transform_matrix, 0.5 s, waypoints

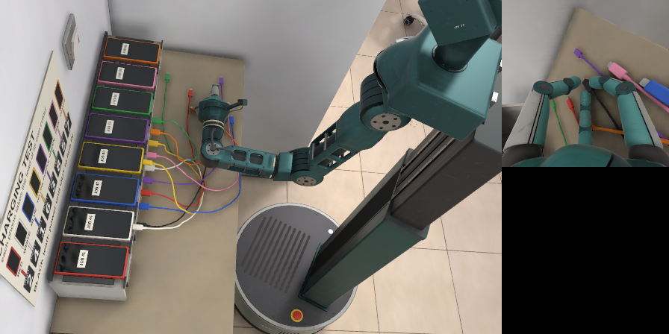R 502 -110 19, 35 -77 -54, -22 49 -84, 17, tips 0 -18 153, 14 8 152, -14 8 152. Base. Camera 205 733 1228, 7 -49 -87, -89 -41 17
matrix: -0.909 -0.223 0.352 0.502 -0.416 0.487 -0.768 -0.110 0.000 -0.845 -0.536 0.019; gripper: 0.017; thumb: 0.000 -0.018 0.153; index: 0.014 0.008 0.152; middle: -0.014 0.008 0.152
base: 0.000 0.000 0.000

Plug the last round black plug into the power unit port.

matrix: -0.909 -0.224 0.352 0.503 -0.417 0.493 -0.763 -0.112 -0.002 -0.841 -0.541 0.009; gripper: 0.000; thumb: 0.000 -0.003 0.147; index: -0.002 -0.001 0.145; middle: 0.002 -0.001 0.145
base: 0.000 0.000 0.001
